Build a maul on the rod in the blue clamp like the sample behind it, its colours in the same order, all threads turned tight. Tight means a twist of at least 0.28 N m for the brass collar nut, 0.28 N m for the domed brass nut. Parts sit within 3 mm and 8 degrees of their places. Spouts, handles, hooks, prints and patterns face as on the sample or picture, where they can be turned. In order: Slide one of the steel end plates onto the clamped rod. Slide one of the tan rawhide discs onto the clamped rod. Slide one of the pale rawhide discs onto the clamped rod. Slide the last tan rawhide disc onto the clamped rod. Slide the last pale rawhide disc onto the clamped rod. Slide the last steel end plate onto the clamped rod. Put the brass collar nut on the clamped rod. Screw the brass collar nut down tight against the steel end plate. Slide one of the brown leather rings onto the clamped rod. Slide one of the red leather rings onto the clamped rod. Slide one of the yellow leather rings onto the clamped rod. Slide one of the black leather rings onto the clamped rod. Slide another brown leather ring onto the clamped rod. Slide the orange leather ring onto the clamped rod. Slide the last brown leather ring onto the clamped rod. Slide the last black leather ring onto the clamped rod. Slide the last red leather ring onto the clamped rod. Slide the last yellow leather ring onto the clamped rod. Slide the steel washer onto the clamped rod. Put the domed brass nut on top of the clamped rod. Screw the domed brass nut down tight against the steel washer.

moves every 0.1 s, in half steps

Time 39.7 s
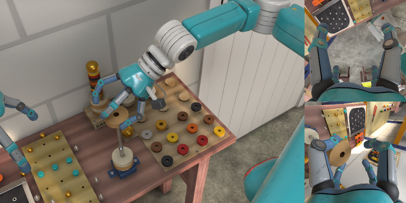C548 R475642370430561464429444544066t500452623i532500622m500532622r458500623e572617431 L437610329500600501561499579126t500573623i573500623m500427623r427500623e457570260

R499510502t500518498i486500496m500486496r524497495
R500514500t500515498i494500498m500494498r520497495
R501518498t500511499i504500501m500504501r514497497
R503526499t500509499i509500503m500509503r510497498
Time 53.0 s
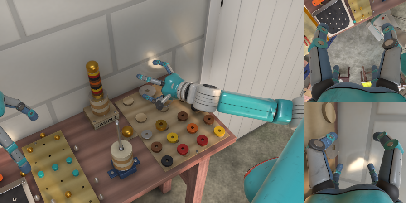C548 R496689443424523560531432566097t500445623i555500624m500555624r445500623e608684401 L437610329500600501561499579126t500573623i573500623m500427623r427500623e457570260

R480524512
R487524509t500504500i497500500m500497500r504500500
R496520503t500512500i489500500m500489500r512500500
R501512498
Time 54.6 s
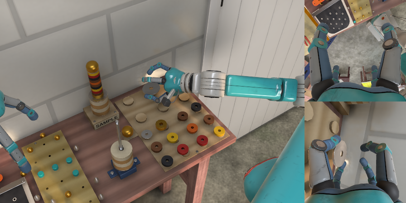C548 R496681434415536540508435575060t500452623i525500621m500526621r459500623e613672416 L437610329500600501561499579126t500573623i573500623m500427623r427500623e457570260

R499440454493466483500t500505500i508500502m500508502r506499499
R495440453496466487500i506500501m500506501r506499499
R493442452497464487500t500509499i499500499m500499499r511499498
R488440449497462489500t500514499i492500498m500492498r517499497
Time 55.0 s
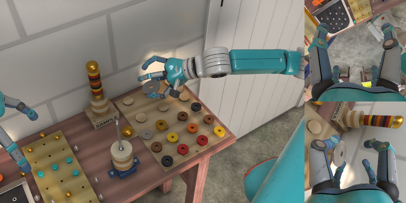C548 R495669423413546516481437576067t500452623i533500622m500533622r458500623e612656429 L437610329500600501561499579126t500573623i573500623m500427623r427500623e457570260

R486442448497462492500t500518497i485500495m500485495r523499494
R483444446500462496500t500517498i488500497m500488497r523499495e476434530
R482446443501462498500t500513498i498500499m500498499r518498496
R478448442499462502500t500509499i506500502m500506502r513498498
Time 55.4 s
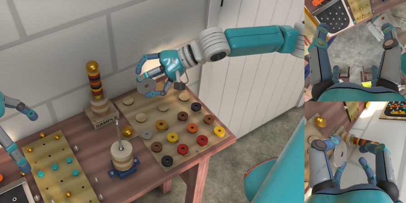C548 R492659413414550495460439568054t500453623i520500619m500520619r459500623e606642435 L437610329500600501561499579126t500573623i573500623m500427623r427500623e457570260

R479452440497462505500t500507500i510500503m500510503r510498499
R477456439495462509500t500506500i510500503m500510503r508498499
R477462439496464512500t500505500i508500502m500508502r506498499
R475466438495464513500t500506500r507498499
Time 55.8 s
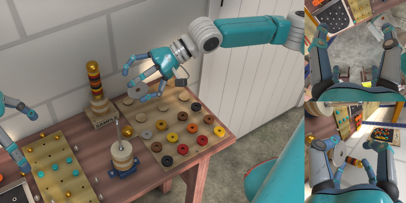C548 R486649398417544467445437555066t500452623i531500622m500531622r458500623e599637436 L437610329500600501561499579126t500573623i573500623m500427623r427500623e457570260

R478470437493464514500t500510499i497500499m500497499r512498498
R478474437490466515500t500515498i490500497m500490497r519498496
R478482437490468515500t500518497i486500495m500486495r523498494
R482488439490468515500t500515498i492500497m500492497r521498495
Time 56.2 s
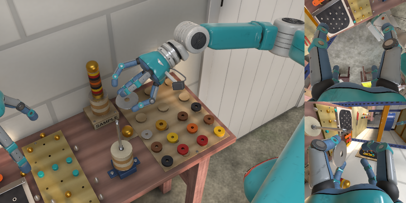C548 R482644386422534447440434545060t500453623i527500621m500527621r458500623e590641433 L437610329500600501561499579126t500573623i573500623m500427623r427500623e457570260

R484492440490470515500t500511500i501500501m500501501r515497498
R486494448493478510500t500508500i508500503m500508503r512497499
R490498454495488506500t500507500i510500503m500510503r508498499
R496498473498494504500t500506499i509500502m500509502r506498499
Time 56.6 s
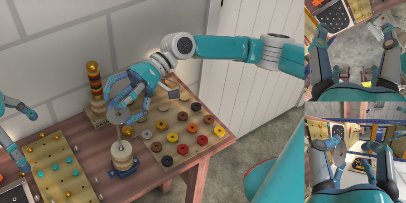C548 R478642373432523431438432538062t500452623i527500621m500528621r458500623e583648427 L437610329500600501561499579126t500573623i573500623m500427623r427500623e457570260

Rt500505499i507500501m500507501r505498499
R503496499t500508499i501500500m500501500r510498498
Rt500511499i493500498m500494498r517498497
R501498498t500515499i488500497m500488497r522498496
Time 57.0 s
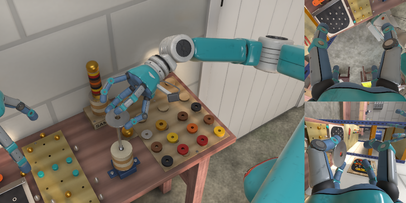C548 R478643372432523430438431538065t500453623i531500622m500531622r458500623e582649427 L437610329500600501561499579126t500573623i573500623m500427623r427500623e457570260

R500504500r521498496
R497510501t500512499i497500499m500497499r516497497
R498514499t500510499i505500501m500504501r511497498
R501516498t500508500i508500503m500508503r508497499
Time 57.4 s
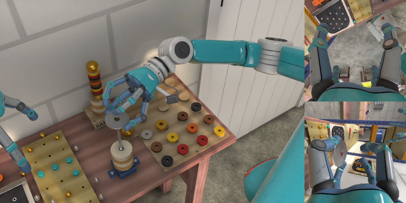C548 R477645372432523430438431538058t500452623i524500620m500524620r459500623e582650426 L437610329500600501561499579126t500573623i573500623m500427623r427500623e457570260

R503520499t500506500i509500503m500509503r506497500
R503528499t500505500i507500502m500507502r505498500
R501544498t500506500r507498500e507520490
R501560498t500509499i497500499m500497499r513498498
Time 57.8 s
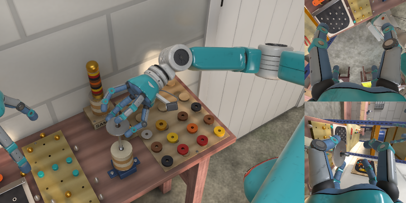C548 R477652372432523430438431538067t500452623i533500623m500533623r457500624e583654424 L437610329500600501561499579126t500573623i573500623m500427623r427500623e457570260

R503568499t500513499i491500497m500491497r519498496
R503572499t500515498i488500496m500488496r521498495
R501566498t500513499i494500498m500494498r518497496
R501554498t500510499i502500501m500502501r513497498
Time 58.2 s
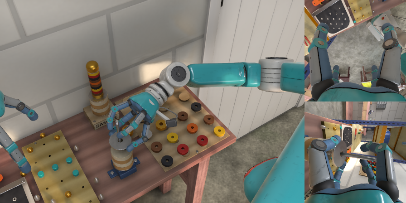C548 R477667372432523430438431538057t500453623i523500619m500523619r459500623e585662419 L437610329500600501561499579126t500573623i573500623m500427623r427500623e457570260

R502540501t500508500i507500503m500507503r510497499
R502526501t500505500i506500502m500506502r506498499
R501514498t500502500i499500499m500499499r503499500
R501504498t500499500i496500498m500496498r500500499
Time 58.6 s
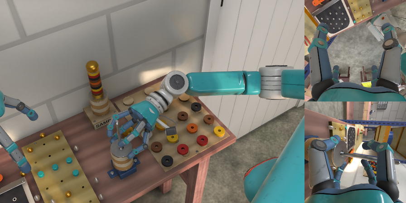C548 R477674372432523430438431538063t500452623i528500621m500528621r458500623e586666416 L437610329500600501561499579126t500573623i573500623m500427623r427500623e457570260

Rt500498500i497500498m500497498r499500500
Rt500497500i501500499m500501499r498500500
Rt500496500i503500500m500503500r496500500
Rt500488500i522500503m500522503r487500500
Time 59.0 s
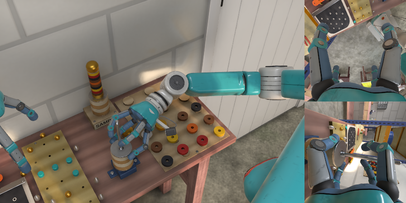C548 R477674372432523430438431538063t500449623i526500620m500526620r456500623e586666416 L437610329500600501561499579126t500573623i573500623m500427623r427500623e457570260

Ri526500504m500526504r484500500
Rt500495500i523500502m500523502r488500499
Rt500503499i513500500m500513500r497500499
Rt500510500i497500500m500497500r502500500
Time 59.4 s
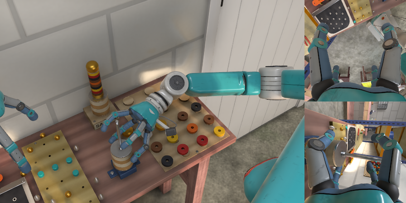C548 R477675372432523430438431538097t500440623i550500623m500551623r442500623e586666416 L437610329500600501561499579126t500573623i573500623m500427623r427500623e457570260

R512498508502500496500t500516500i488500500m500488500r511500500
R522498523506498492500t500516500r513500500
R538502540513496488500t500510500i495500500m500495500r512500500
R551506555518496487500t500494500r501500500e537462541
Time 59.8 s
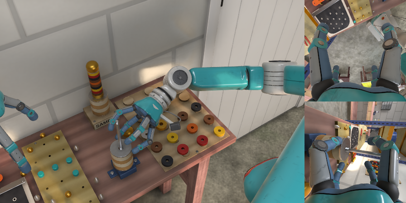C548 R482675377434530431434433534071t500458623i542500623m500542623r454500623e589663420 L437610329500600501561499579126t500573623i573500623m500427623r427500623e457570260

R558516568519494485500t500497500i492500499m500492499r506500500e542460542
R558524572520494483500t500501500i498500500m500498500r502500500
R556534571521494481500r505500500
R554538570522494480500t500505500r503500500
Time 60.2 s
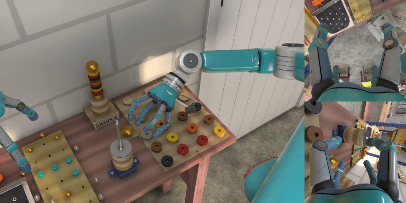C548 R494681392442548434425437521069t500456623i539500623m500539623r458500623e597655428 L437610329500600501561499579126t500573623i573500623m500427623r427500623e457570260

R552538569521494481500t500502500i498500500m500498500
R548534565520494483500t500507499i490500498m500489498r510500499
R539526551516496486500t500502500i498500500m500498500r502500500
R527516534512496490500t500501500i503500500m500503500r499500500
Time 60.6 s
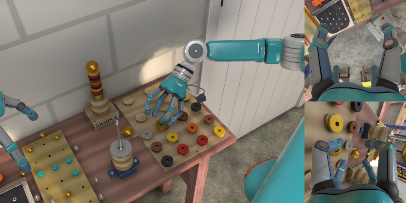C548 R504690405451563440417445510058t500462623i534500622m500533622r464500623e602650431 L437610329500600501561499579126t500573623i573500623m500427623r427500623e457570260

R517506520507498495500
hold
hold
R501498498
hold
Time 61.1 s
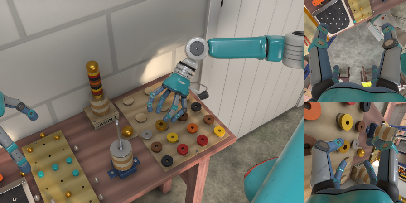C548 R506691408453566441416447507065t500461623i539500623m500539623r461500623e603649432 L437610329500600501561499579126t500573623i573500623m500427623r427500623e457570260

R494506490
R486514479
R485520477
R489522483t500502500i498500500m500498500r502500500
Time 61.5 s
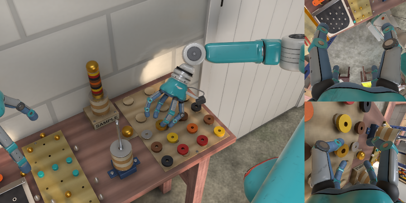C548 R503694405453566441416447507065t500461623i539500623m500539623r461500623e600651430 L437610329500600501561499579126t500573623i573500623m500427623r427500623e457570260

R497518492t500511500i489500500m500489500r511500500
R504512500t500512500i488500500m500488500r512500500
R504504505t500511500i489500500m500489500r512500500
Rt500502499i497500499m500497499r504500499
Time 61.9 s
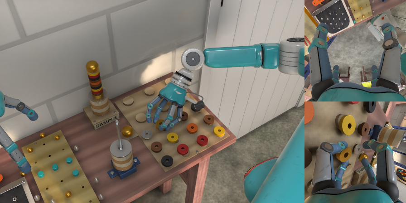C548 R503697405453566441416447507045t500470624i529500623m500529623r468500624e600653429 L437610329500600501561499579126t500573623i573500623m500427623r427500623e457570260

Rt500506497i492500497m500492497r511500496
Rt500512495i486500494m500486494r518500493
Rt500513495m500486494r518500493
R500484496t500515495i488500496m500488496r521500493
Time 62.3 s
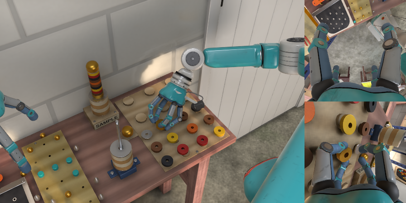C548 R503697405453566441416447507033t500471623i517500618m500517618r470500622e600653429 L437610329500600501561499579126t500573623i573500623m500427623r427500623e457570260

R497466492i494500498m500494498e499480511
R489442486500502500500
R481426475500506500500r521500492
R475416465500508500500
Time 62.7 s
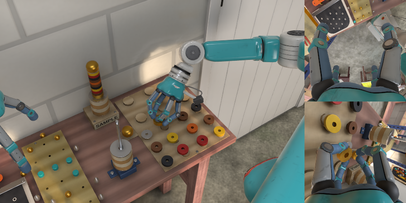C548 R501687402452566442416447509026t500471623i511500617m500511616r470500623e599648432 L437610329500600501561499579126t500573623i573500623m500427623r427500623e457570260

R472412459500506500500
R468412457500506500500
R466414453500508500500
R465418450500508500500
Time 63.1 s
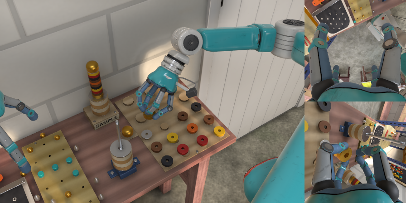C548 R494669393449566445416447514026t500471623i511500616m500511616r470500623e592640434 L437610329500600501561499579126t500573623i573500623m500427623r427500623e457570260

R462418447499508502500
R460420446499508502500
R459422443500508500500e446458492
R459432443500506500500e441456488
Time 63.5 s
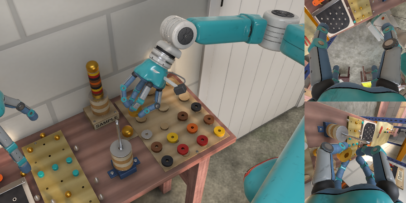C548 R485653382446566448417447519026t500471623i511500616m500511616r470500623e581632433 L437610329500600501561499579126t500573623i573500623m500427623r427500623e457570260

R458442442500506500500
R465464450500506500500
R473486464
R486496479
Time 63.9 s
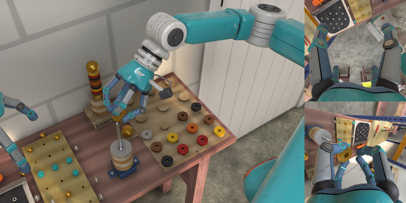C548 R477645371445567450418447521026t500471623i511500616m500511616r470500623e570627429 L437610329500600501561499579126t500573623i573500623m500427623r427500623e457570260

hold
hold
R503498499
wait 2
R501502498
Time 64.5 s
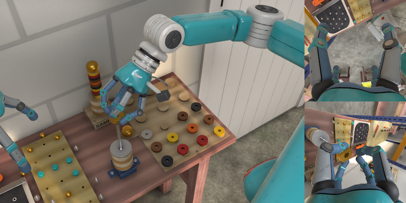C548 R476645370444566450418447521026t500471623i511500616m500511616r470500623e570627428 L437610329500600501561499579126t500573623i573500623m500427623r427500623e457570260

R500506496
R502512496
R501516498
R503524499
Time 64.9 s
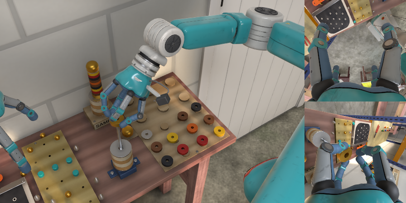C548 R476648370444566450418447521026t500471623i511500616m500511616r470500623e570629428 L437610329500600501561499579126t500573623i573500623m500427623r427500623e457570260

R503538499
R503560499
R500576500
R500580500
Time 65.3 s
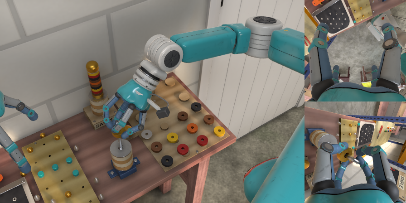C548 R476658370444566450418447521026t500471623i511500616m500511616r470500623e571636427 L437610329500600501561499579126t500573623i573500623m500427623r427500623e457570260

R503572499
R503556499
R503538499t500510497r516500494
R499514497t500503499r506500498
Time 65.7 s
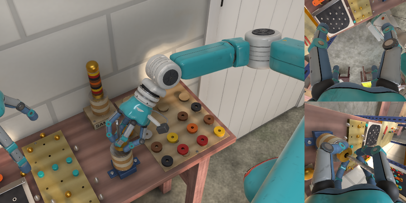C548 R476674370444566450418447522026t500471623i511500616m500511616r470500623e573643425 L437610329500600501561499579126t500573623i573500623m500427623r427500623e457570260

Rt500499500i501500500m500501500r499500500
R499496497t500498499i502500500m500502500r498500500
Rt500498500i504500501m500504501r497500500
Rt500497500i505500501m500505501r496500500
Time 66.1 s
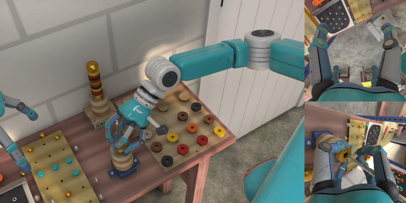C548 R476674370444566450418447521031t500468623i513500617m500513617r467500623e572643425 L437610329500600501561499579126t500573623i573500623m500427623r427500623e457570260

Rt500496500i514500504m500514504r496500500
Rt500496500i516500505m500516505
R503496499499500502500t500499500i514500504m500515504r501500500
R511496505490500511500t500502500i509500503m500510503
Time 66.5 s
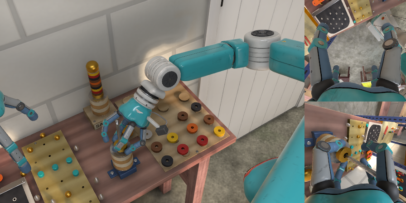C548 R476674370444566450418447521048t500464623i526500621m500525621r464500623e573643425 L437610329500600501561499579126t500573623i573500623m500427623r427500623e457570260

R518496514483500520500i506500501e546530510
R520496519478500525500i504500501m500503501
R517496520479500523500r501500500
R505496525488500514500
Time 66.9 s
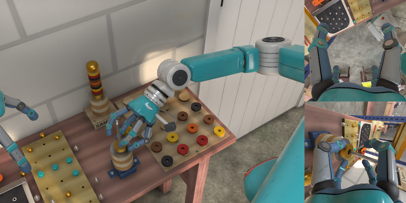C548 R479673373436551442426439529053t500466623i533500623m500533623r466500623e583651426 L437610329500600501561499579126t500573623i573500623m500427623r427500623e457570260

R493496528m500501500
R484496501499500502500
R478498469
R461498458
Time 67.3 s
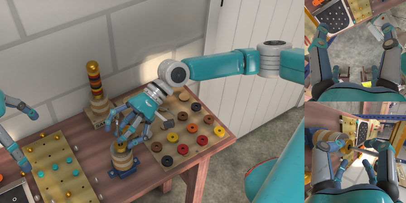C548 R478673375434546441428437531056t500464623i534500623m500533623r466500623e582652425 L437610329500600501561499579126t500573623i573500623m500427623r427500623e457570260

R449498458
R481500459t500507500 L496500500
R524498458t500507500
R541498490t500503500e530498515
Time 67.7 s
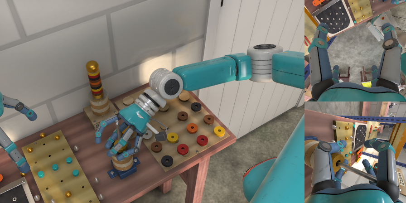C548 R474673365434546441429437531053t500467623i534500623m500534623r466500623e577653422 L436610329500600501561499579126t500573623i573500623m500427623r427500623e457570260

R537496528t500499500
R544500538
R546502533r506500499
R517500533r507500498
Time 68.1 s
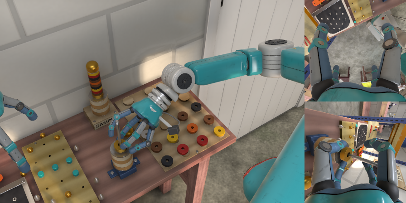C548 R481673372434546441429437531054t500466623i534500623m500534623r463500624e586652426 L437610329500600501561499579126t500573623i573500623m500427623r427500623e457570260

R476496537r506500499
R461496510r501500500
R469498473
R460498459
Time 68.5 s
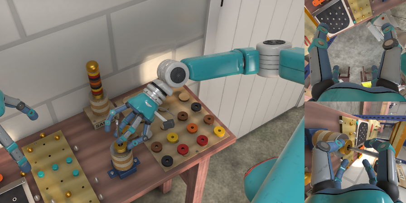C548 R477673375434546440428438531057t500463623i534500623m500534623r467500623e582652425 L437610329500600501561499579126t500573623i573500623m500427623r427500623e457570260

R450500461t500505500r499500500
R482500460t500507499
R525498459e510498507
R541498490t500503500
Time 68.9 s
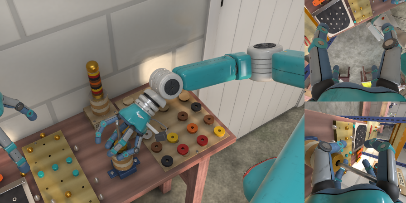C548 R474673365434546441428437531053t500467623i534500623m500534623r466500623e577652423 L436610329500600501561499579126t500573623i573500623m500427623r427500623e457570260

R537496528t500499500
R544500538
R548500534r506500498
R516498535r507500498
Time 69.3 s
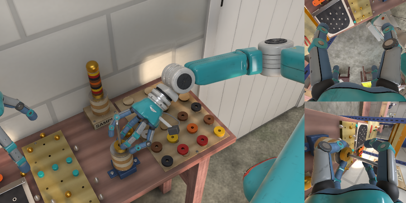C548 R480673371433545441429437531053t500467623i534500623m500534623r462500624e586651427 L436610329500600501561499579126t500573623i573500623m500427623r427500623e457570260

R476496537r505500499
R462498508r501500500
R469500473
R460496459
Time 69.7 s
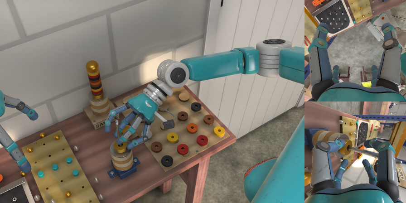C548 R477673374435546440428438531058t500463623i534500623m500534623r467500622e582651425 L437610329500600501561499579126t500573623i573500623m500427623r427500623e457570260

R450498461
R482500461t500506500
R525498459t500507500e510496507
R541498490t500503500
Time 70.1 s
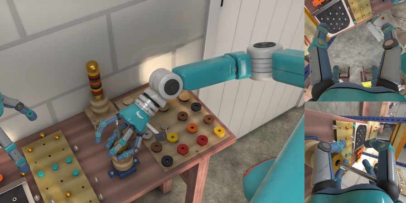C548 R474673365434546441428437531053t500467623i534500623m500534623r467500623e577651423 L436610329500600501561499579126t500573623i573500623m500427623r427500623e457570260

R537496528t500499500
R544500538
R548500534
R517500533r507500499
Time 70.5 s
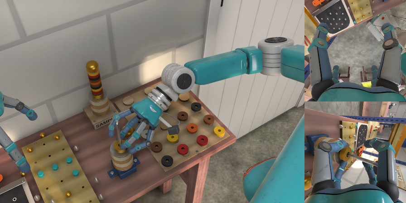C548 R481673372434546441429437531054t500466623i534500623m500534623r463500623e586651427 L437610329500600501561499579126t500573623i573500623m500427623r427500623e457570260

R476496537
R462498508r501500500
R469498473
R460498459r499500500
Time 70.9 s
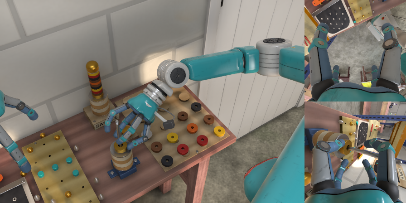C548 R477673374435546440428438531058t500462623i534500623m500534623r467500623e582651425 L437610329500600501561499579126t500573623i573500623m500427623r427500623e457570260

R450500461t500505500
R482500460t500507499e478494491
R525498459
R541496490t500502500
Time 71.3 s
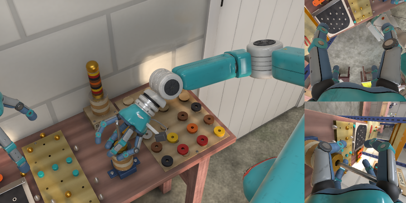C548 R474673365434546441428437531053t500467623i534500623m500534623r467500623e577650423 L436610329500600501561499579126t500573623i573500623m500427623r427500623e457570260

R537496528t500499500
R544500538
R548500534t500499500r506500499
R518500536r507500498
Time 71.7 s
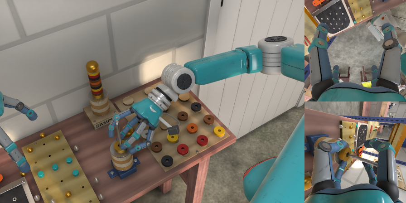C548 R481673372434546441429437531054t500467623i534500623m500534623r463500624e586650427 L437610329500600501561499579126t500573623i573500623m500427623r427500623e457570260

R476496537r506500499
R462498508r501500500
R469498473
R460496459
